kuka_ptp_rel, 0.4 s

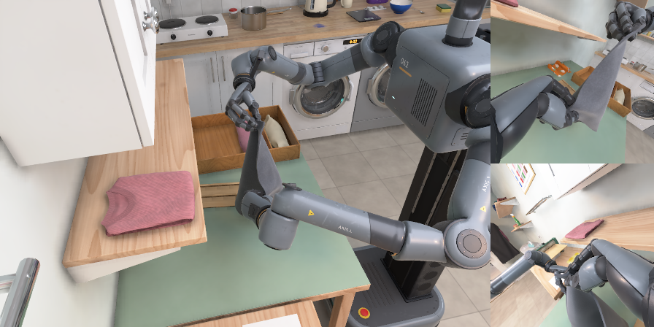R joints 34 40 -16 109 93 -62 39, 564 -29 1188, -36 81 -47, 90 43 4, 0, tips 16 36 125, 24 51 125, 6 49 125, -14 43 56. L joints 34 45 -27 90 107 -68 7, 559 93 1024, -52 -63 -58, -79 61 5, 0, tips 17 -40 122, 25 -58 124, 6 -55 123, -14 -43 56. Torso joints 739. Base. Camera 714 732 1699, -12 -76 -64, -98 19 -5

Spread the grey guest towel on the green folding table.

R: PTP_REL {A1 -1.31, A2 -0.47, A3 -0.71, A4 1.13, A5 -4.60, A6 4.22, A7 3.38}
L: PTP_REL {A1 -0.97, A2 7.77, A3 0.64, A4 8.30, A5 -5.96, A6 5.02, A7 8.00}
